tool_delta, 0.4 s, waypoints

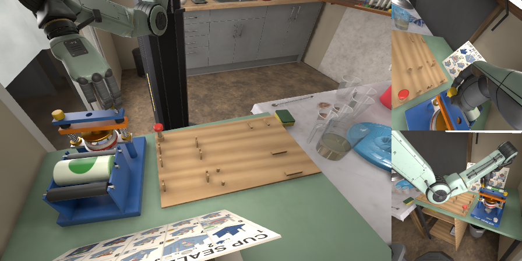R -236 279 404, -1 100 0, 67 0 -74, 7, tips 19 40 148, 31 76 150, 7 57 147, -13 51 67. Camera 1328, -1 69 72, 100 1 0

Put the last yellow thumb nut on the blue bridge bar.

R502499503500500500493t504514496i498487496m500501501r500499500
